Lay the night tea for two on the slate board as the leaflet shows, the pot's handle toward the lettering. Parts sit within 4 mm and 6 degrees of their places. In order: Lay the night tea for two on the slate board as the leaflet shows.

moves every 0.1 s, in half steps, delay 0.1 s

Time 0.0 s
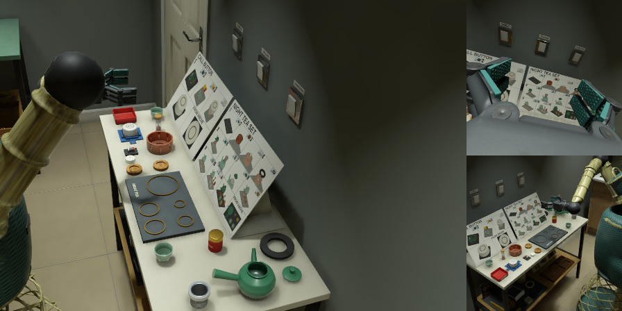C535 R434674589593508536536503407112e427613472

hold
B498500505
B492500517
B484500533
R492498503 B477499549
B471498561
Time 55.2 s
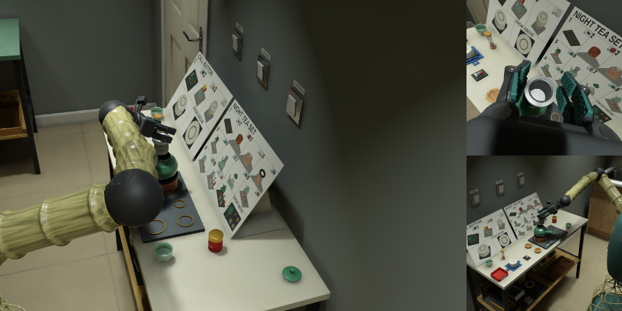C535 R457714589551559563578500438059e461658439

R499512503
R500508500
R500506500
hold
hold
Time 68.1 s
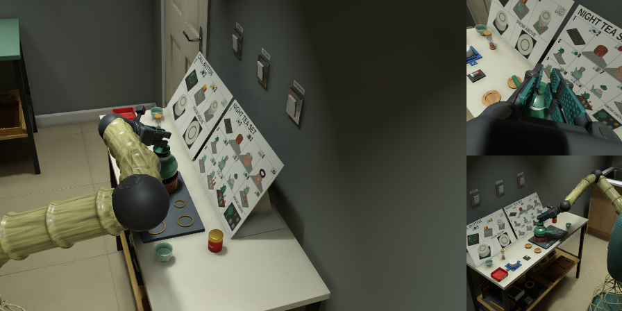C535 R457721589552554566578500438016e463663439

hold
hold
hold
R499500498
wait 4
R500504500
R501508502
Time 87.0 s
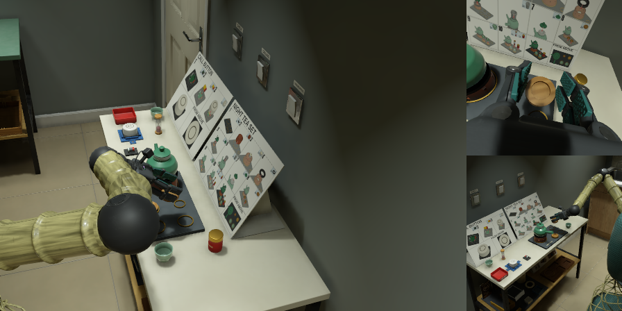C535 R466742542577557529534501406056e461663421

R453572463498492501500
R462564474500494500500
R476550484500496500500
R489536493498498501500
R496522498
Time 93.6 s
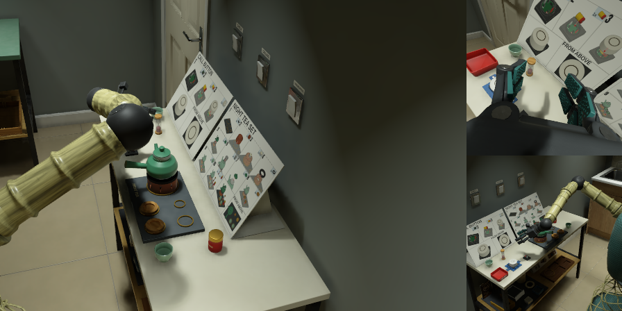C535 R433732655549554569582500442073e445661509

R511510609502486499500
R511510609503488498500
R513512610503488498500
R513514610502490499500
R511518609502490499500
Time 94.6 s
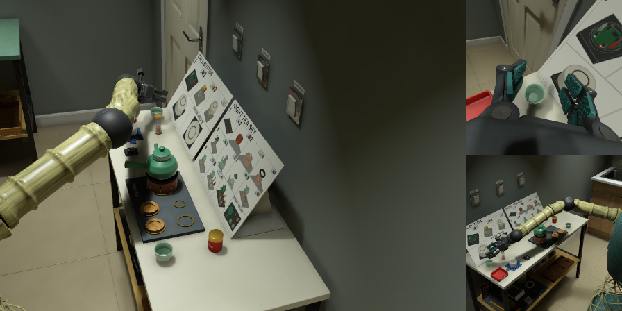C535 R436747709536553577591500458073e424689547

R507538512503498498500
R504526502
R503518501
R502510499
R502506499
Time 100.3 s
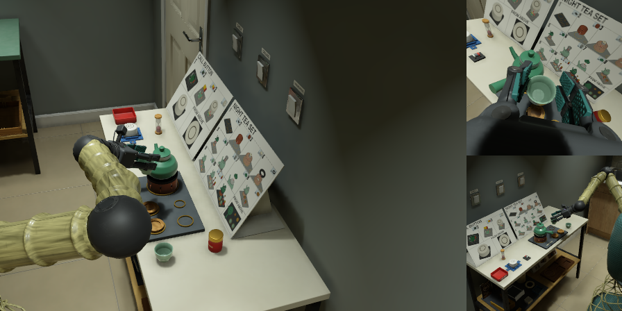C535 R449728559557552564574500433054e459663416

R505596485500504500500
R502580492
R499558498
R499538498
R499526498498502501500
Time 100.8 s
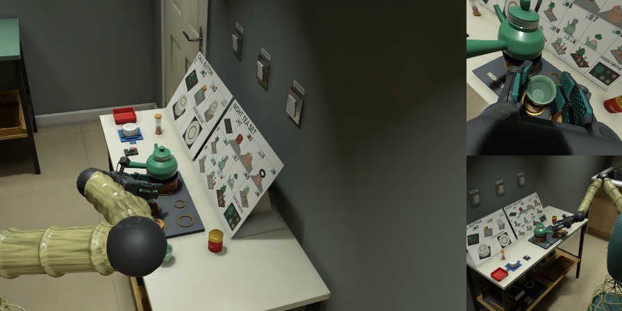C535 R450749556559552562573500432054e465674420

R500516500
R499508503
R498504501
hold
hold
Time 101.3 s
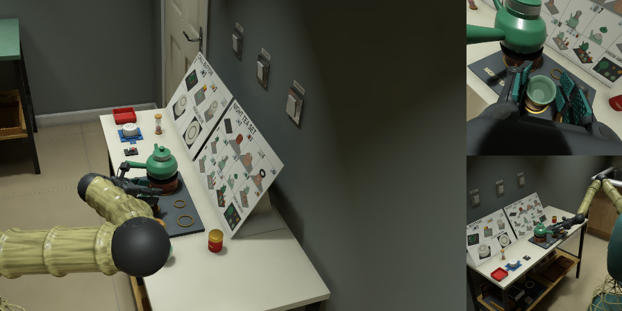C535 R450752556559552562572500431054e465675421

R500500500
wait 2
R498504501
R498508501
R500508500
R500508500
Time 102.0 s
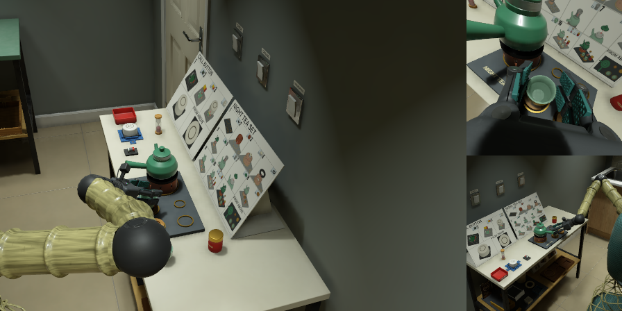C535 R450754556559552562572500431054e466676422

R500508500
R499510503
R498508501
R500506500
hold
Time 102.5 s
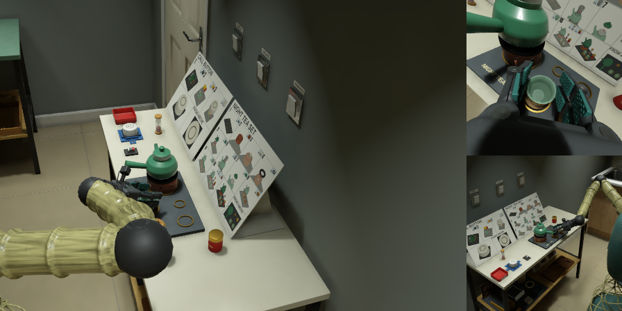C535 R450756556559552562572500431054e466678422

R500502500
hold
hold
R500502500500500500514
hold
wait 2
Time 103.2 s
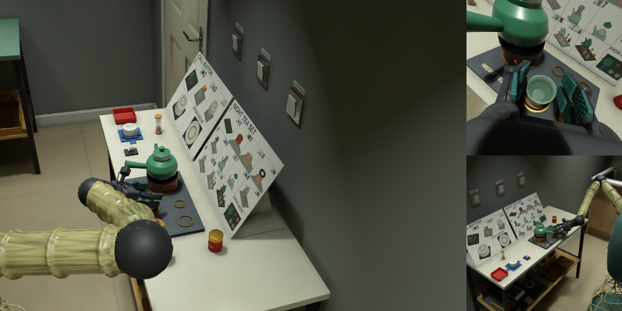C535 R450756556559552562572500431068e466678422

hold
hold
R498488501
R500472500
R504454495
R512444485498498501500
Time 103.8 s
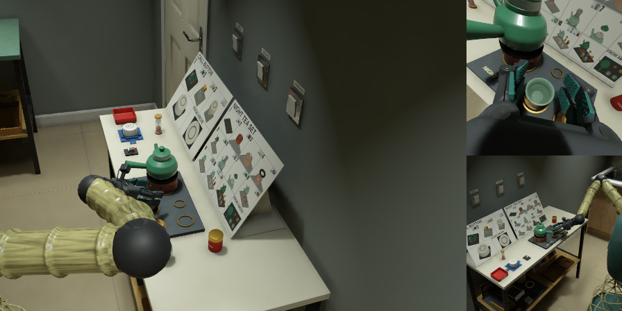C535 R450751556559552562572500431068e465675420

R533452465497498502500
R551470446497496502503
R563490432495496503500
R566502421493496504504
R552506410494496506500
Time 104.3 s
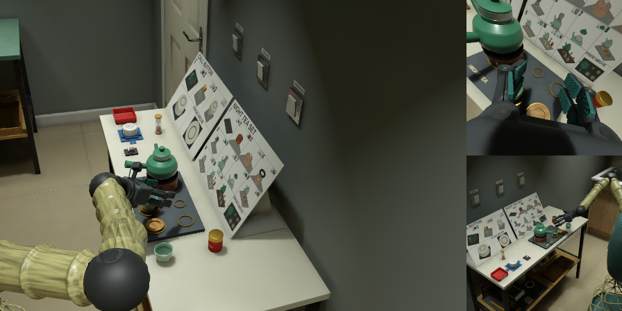C535 R464744540555556561575499433072e456676392

R535508402494496506500
R516508398493496504500
R502510402495496503500
R492514413495496503500
R491520425
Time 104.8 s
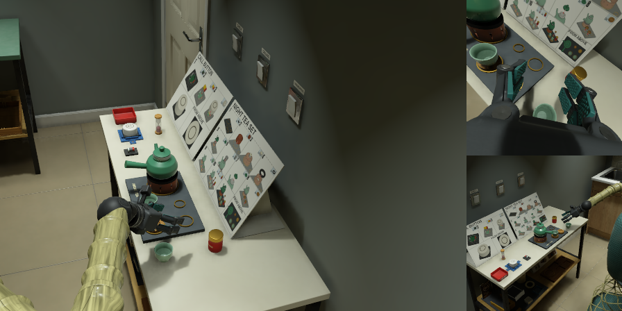C535 R468747514550561561578500437072e438696359

R494524452497500502500
R497526476
R500522493
R499516498
R498510501
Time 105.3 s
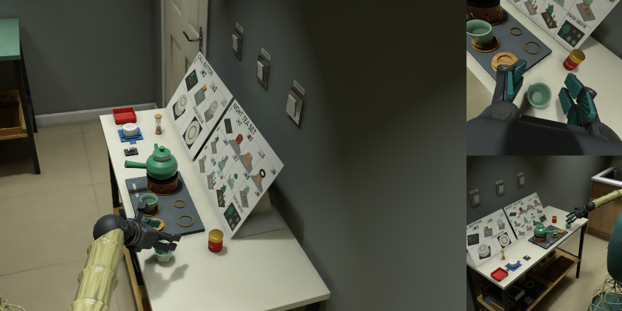C535 R467753507549562561578500437072e433706352

R498506501
hold
R500500500
hold
hold
R501512502
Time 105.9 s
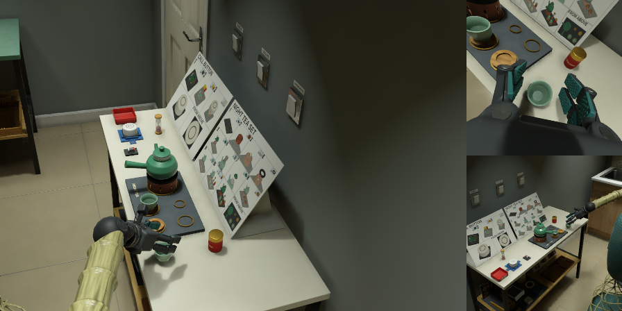C535 R467754507549563560578500437072e433706352

R504526500500498500500
R503530501
R500526500
R497518499
R498512501
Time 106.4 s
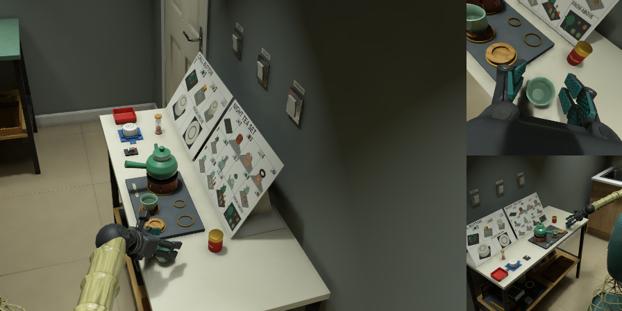C535 R468761507549563561578500438072e433707353

hold
hold
hold
R500500500500500500472
R500500500
hold
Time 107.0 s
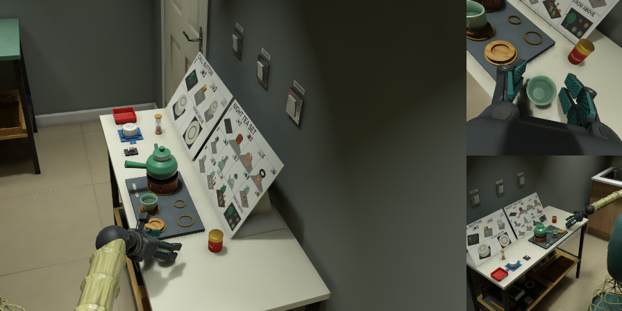C535 R468762507549563561578500438066e433707353

hold
hold
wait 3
R498486501500502500500
R500472504
R504456518500504500500
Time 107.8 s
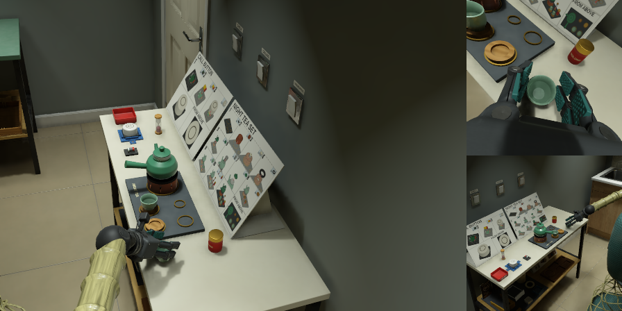C535 R468760507549563561578500437053e433706353

R511446533500508500500
R516456556498512501500e554418575
R518472574500514500500
R503482583499514498500
R473482581499516498500
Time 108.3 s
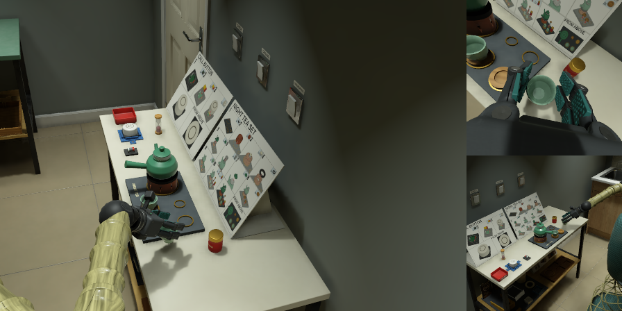C535 R471750520554563555571500430053e447685374

R448486571502516499500
R434496556502512499500
R445508537500508500500
R468518520
R486520509
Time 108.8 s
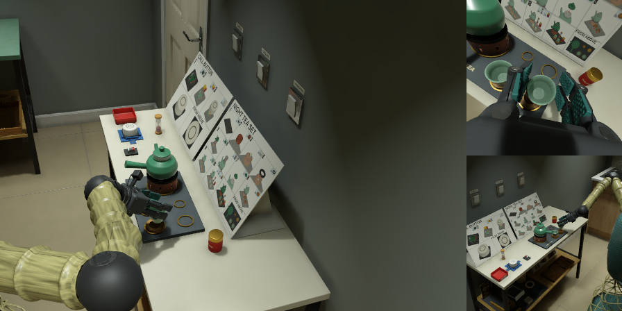C535 R459749535561563549563500422053e457672399

R494518501500500500500
R498512501
R498508501
hold
hold
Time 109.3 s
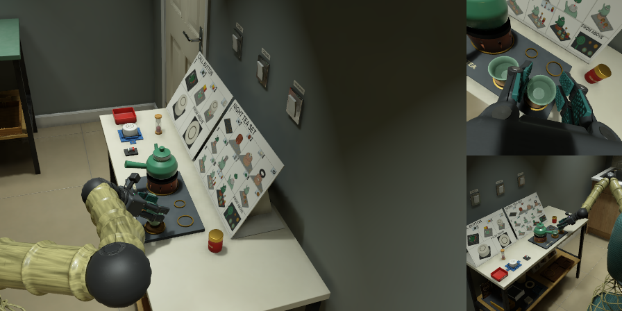C535 R458753536561563549563500422053e459673401

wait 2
R500502500
R500506500
R500508500
R501508502
R498508501
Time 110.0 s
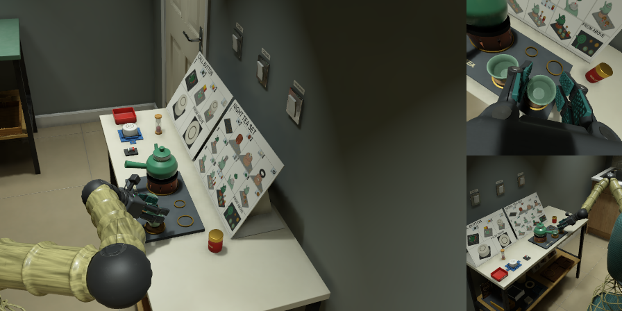C535 R458754536561563549563500422053e459674402

R498510501
R500508500
R500506500
hold
R498502501
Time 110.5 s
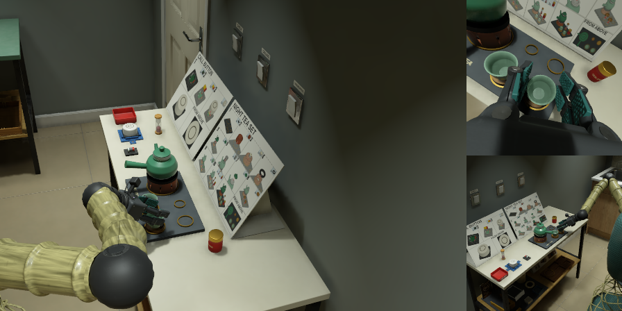C535 R458756536561562549563500422053e460675402

hold
hold
R500500500
hold
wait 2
R498500501500500500515
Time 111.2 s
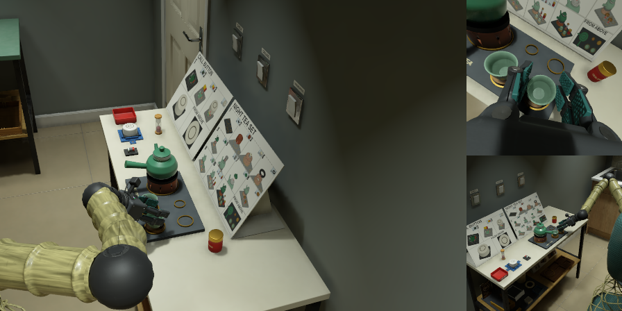C535 R458756536561563549563500422053e459675402

hold
hold
hold
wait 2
R500488500
R498472501
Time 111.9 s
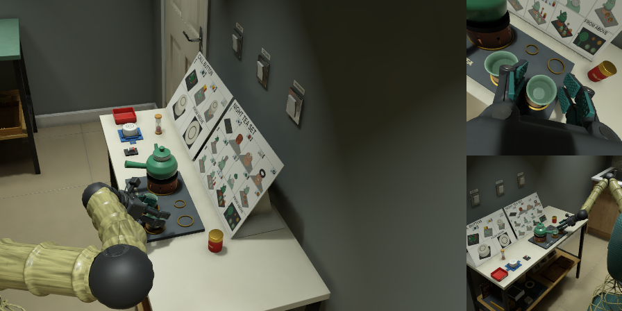C535 R458756536561563549563500422068e459675402

R497446502
R496424505500498500500
R496406512500496500500
R493398523501494497500
R486402542501492497500
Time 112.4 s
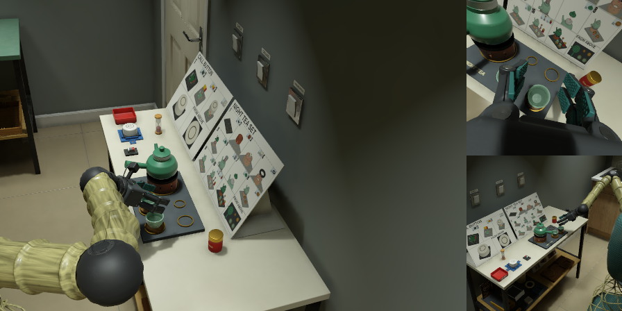C535 R457737538560562551564500424068e453664398

R481414559502492499497
R475432577502492499500
R472450591502492499497
R467474601502490499500
R466492604503490498497e513474607
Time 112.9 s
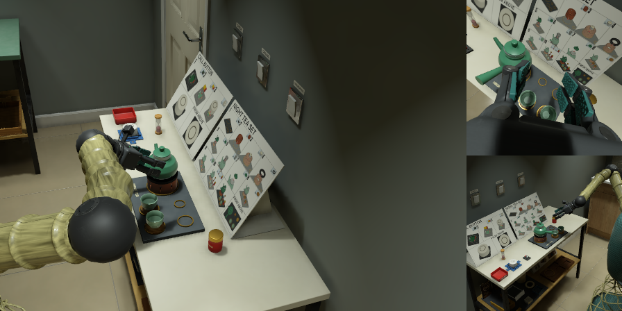C535 R451718557556561556570500429062e452649417

R466504604503490498500e514486609
R469510605503488498497
R471508608503488498500
R475508608503488498497
R478510608503488498500
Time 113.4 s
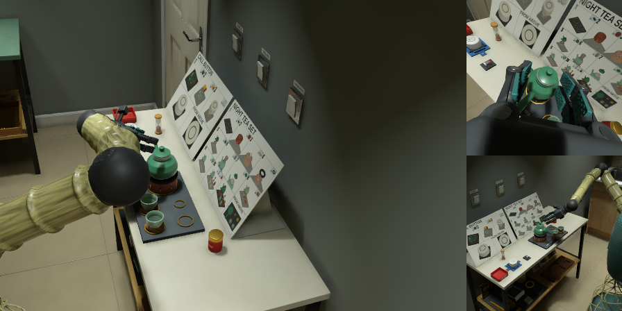C535 R442719586552559562577500436053e454645447

R483510608503488498500
R487510607503488498497
R491508610505488497496
R495508609505488497500
R497510608503488498500
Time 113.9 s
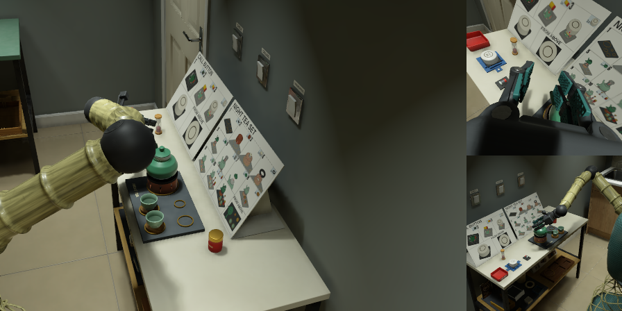C535 R439722616546557568583500444049e453648473

R502508608503488498500
R505508610503490498500
R510508610503490498500
R509510608503490498500
R510512607503490498500
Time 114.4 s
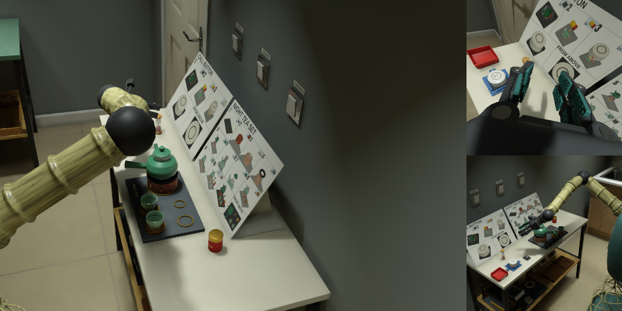C535 R439724646540555573588500452049e448654496

R512518606503492498500
R512526606503492498500
R511536600503492498500
R510548579503494498500
R509556556503496498500
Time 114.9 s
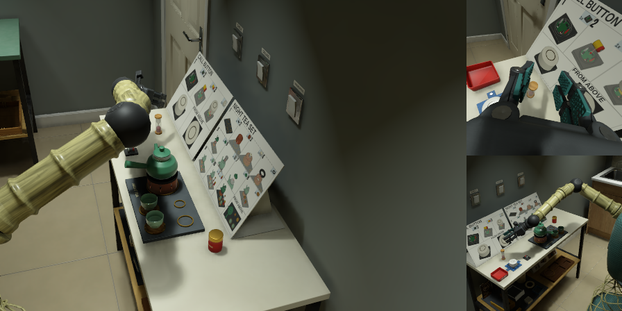C535 R441731674535553577591500459049e442666517

R507550531
R506540513502498499500
R503526501
R502516499
R502510499
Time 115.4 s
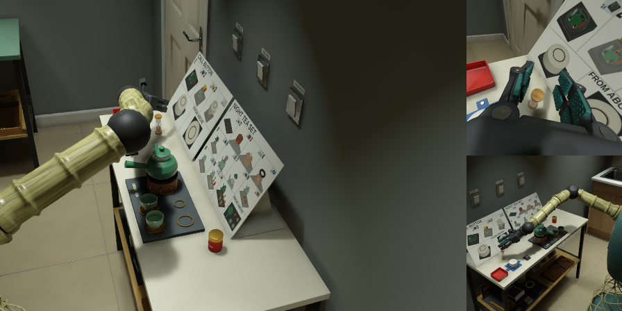C535 R442741680533552579592499461049e443674522

R500508500
hold
hold
hold
R498514501
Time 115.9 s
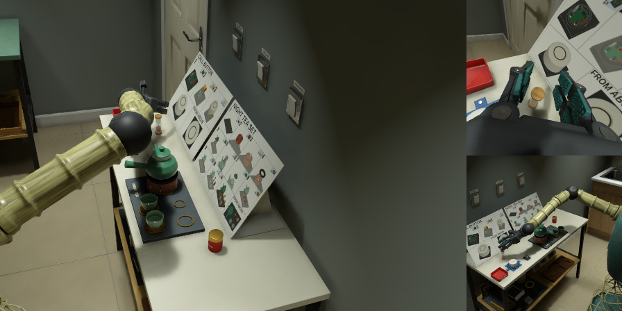C535 R442743680533552579592499461049e443675522

R497528502501500502500
R499532503
R500524500
R499516498
R500512500
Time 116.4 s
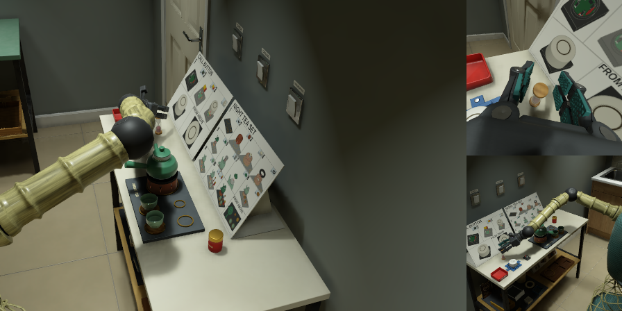C535 R442749680533552579592500461049e444679523

hold
hold
R497498499500500500471
hold
R500500500
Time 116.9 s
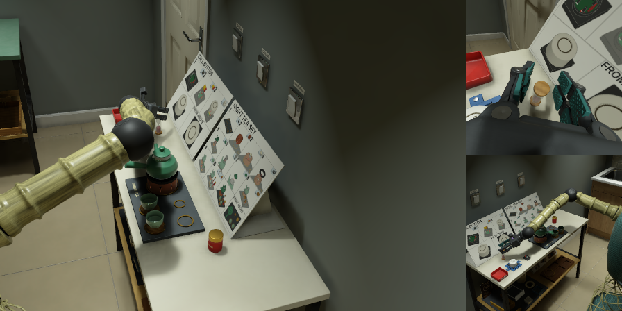C535 R442750680533552579592500461030e444680523

hold
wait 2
R500488500
R502472496
R509452478500502500500
R518442458500504500500
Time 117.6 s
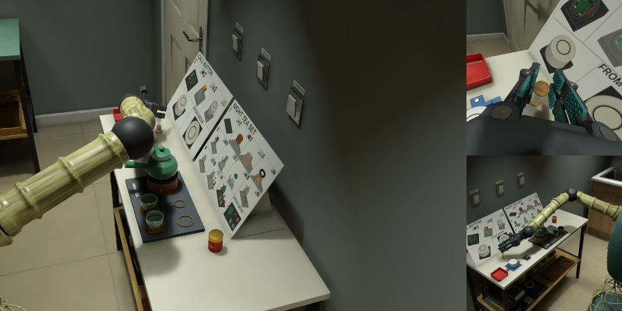C535 R443746679533552579592500461028e444676520

R532440438500504500500
R539446423500506500500
R546452415500508500500
R546458412498508501500
R545462410498508501500
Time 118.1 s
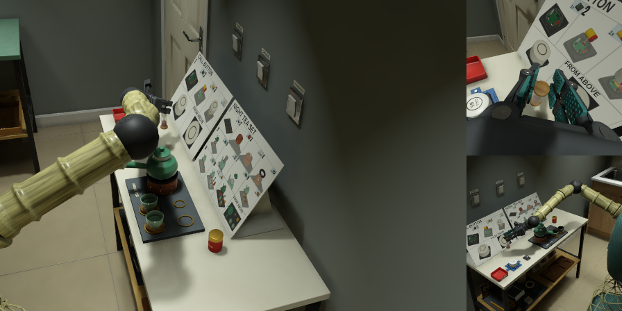C535 R452732660538551577590500456028e452665500

R544462409500508500500
R543462407499510498500
R540462406497510499500
R535462405498510501500
R531462403498510501500
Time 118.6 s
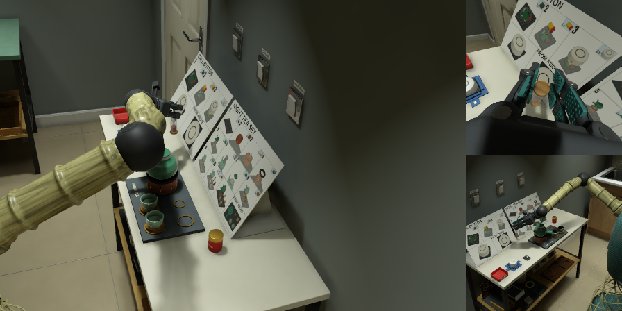C535 R463721635544551574586500449028e457656476

R530462401498510501500
R525464401498512501500
R520464400500512500500
R517464399499510498500
R513464400498510501500
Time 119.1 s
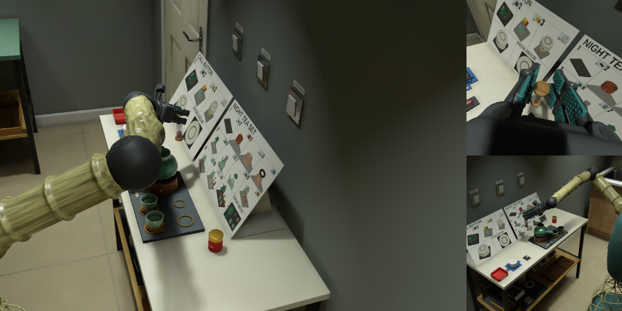C535 R470711608551551569580500441028e457650450

R510464399498512501500
R509472398498510501500
R508484396498510501500
R507510406500510500500
R506536419499510498500
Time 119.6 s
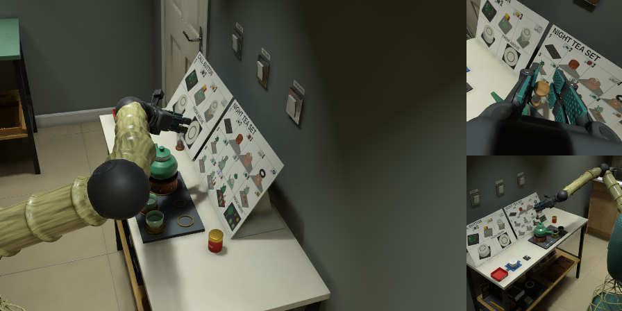C535 R472704581557552564575501434028e454650425

R506564435497508499500
R505586447498508501500
R503600463500508500500
R502604477500508500500
R500594488
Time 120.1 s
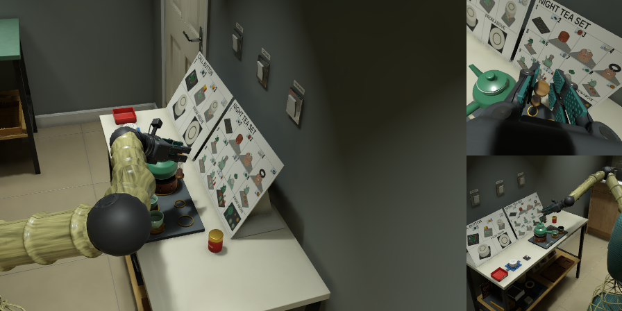C535 R474725566561552560570500428028e459661418

R499580494498504501500
R501558497
R500538500500502500500
R500522500
R500514500
